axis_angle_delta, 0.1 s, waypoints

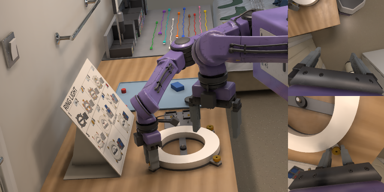R 579 20 31, 0 0 -100, -10 99 0, 31. L 473 328 280, 0 0 -100, -72 69 0, 94. Base. Camera 855 1316 868, -19 -89 -41, -96 26 -12

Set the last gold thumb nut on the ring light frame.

right position: 0.0 0.2 1.3; rotation: 0.00 0.00 1.00 11.6; gripper: 3.1
left position: 0.0 0.0 0.1; rotation: 0.09 -0.15 -0.98 0.6
base: 0.0 0.0 0.0
